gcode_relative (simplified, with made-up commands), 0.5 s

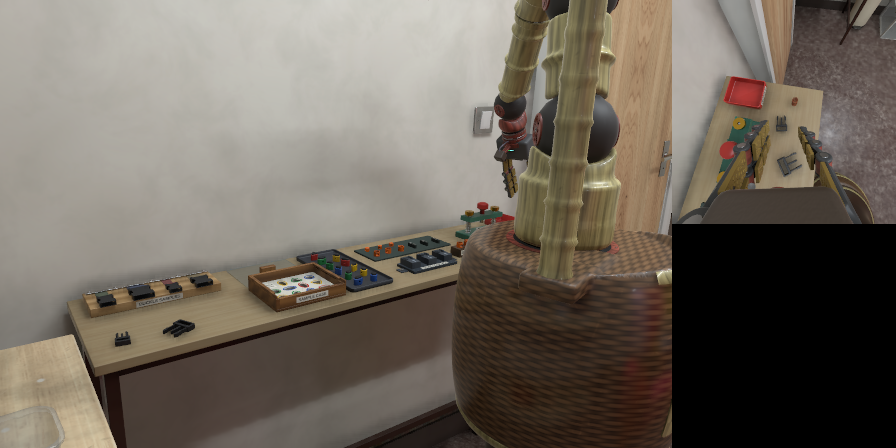R 358 -594 163, -2 -44 -90, -100 4 0, 46. Base. Camera -276 929 487, 64 -72 -27, -74 -67 1

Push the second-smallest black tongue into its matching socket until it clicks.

G91 G1 X0.7 Y-0.2 Z-31.3
